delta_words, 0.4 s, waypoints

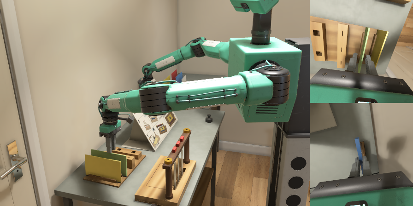R -74 719 2009, -7 100 1, -92 -7 39, 9. L -217 675 1248, -4 99 -10, -38 -11 -92, 24. Base. Camera 802, -1 35 94, 100 3 0

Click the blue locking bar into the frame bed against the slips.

R right 22 up 88 near 21 ccw 22 tipright 1 close 1 L right 1 tipaway 0 B500500500
